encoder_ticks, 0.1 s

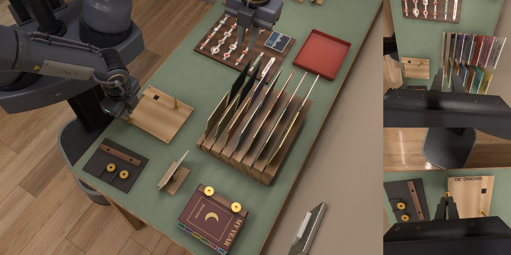R joints -20 59 25 109 -50 45 56, 320 62 892, -10 3 -99, -45 89 7, 5. L joints 10 16 -3 89 -20 71 -72, 448 364 1112, 1 0 -100, 91 41 1, 18. Torso joints 583. Base. Camera 827 -41 1654, -41 26 -87, 56 83 -1
1825,2718,2337,3283,1477,2560,2680,5,2162,2227,2018,3061,1821,2860,1224,18,583,0,0,2048

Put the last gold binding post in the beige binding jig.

1761,2767,2354,3223,1517,2572,2722,0,2162,2227,2018,3061,1822,2860,1223,18,583,0,0,2048
